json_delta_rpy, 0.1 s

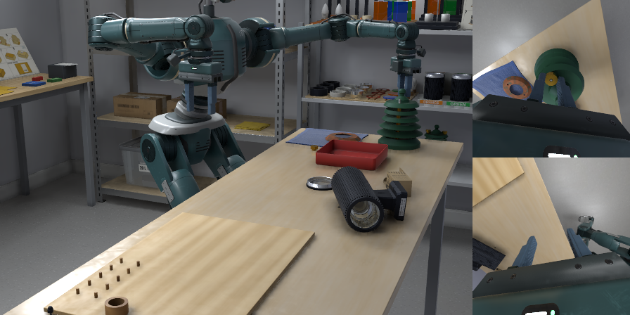R 443 -409 988, 0 0 -100, -99 -17 0, 61. L 521 462 929, 1 1 -100, 94 -35 0, 24. Base. Camera 1691 -1503 1311, -69 67 -27, 70 71 -1

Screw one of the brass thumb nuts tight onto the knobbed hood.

{"left": {"position": {"x": 0.3, "y": 0.1, "z": -0.1}, "rotation": {"roll": -0.3, "pitch": -0.3, "yaw": -10.7}, "grip": 0.12}}
